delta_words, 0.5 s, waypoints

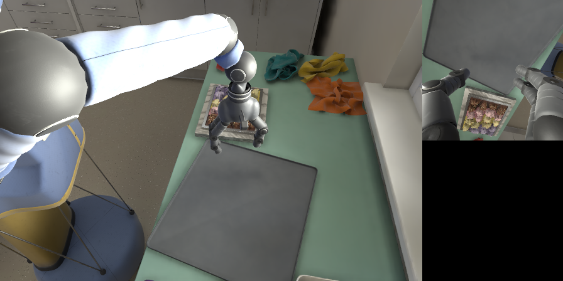R 57 669 619, 0 100 -1, -100 0 -6, 95, tips 0 -60 177, 15 58 178, -15 58 179. Base. Camera 835, -2 73 69, 100 3 0

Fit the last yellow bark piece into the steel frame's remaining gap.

R up 1 away 2 tipaway 0 open 1t500500500i500500500m500500500 B500500500
